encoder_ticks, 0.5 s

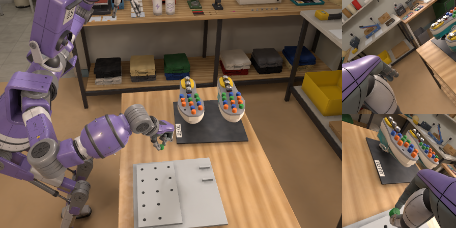R joints 111 76 -60 95 104 -71 -24, 535 -346 122, 2 2 -100, 74 67 3, 5, tips 15 32 124, 16 60 125, 6 44 63, -10 42 56. L joints 160 70 -67 104 95 -111 35, 422 330 358, 0 0 -100, -100 0 0, 96, tips 15 12 123, 21 -106 124, 4 -106 125, -13 -107 122. Torso joints 296. Base. Camera 494 -1205 911, 7 79 -60, 100 -10 -1
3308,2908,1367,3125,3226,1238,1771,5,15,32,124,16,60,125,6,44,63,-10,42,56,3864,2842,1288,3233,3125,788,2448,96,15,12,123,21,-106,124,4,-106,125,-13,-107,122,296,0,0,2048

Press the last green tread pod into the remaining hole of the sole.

3427,2712,1340,3055,3135,1177,1911,0,17,46,120,17,48,121,6,44,63,-10,41,56,3865,2841,1289,3232,3125,787,2448,96,15,12,123,21,-106,124,4,-106,125,-13,-107,122,295,0,0,2048
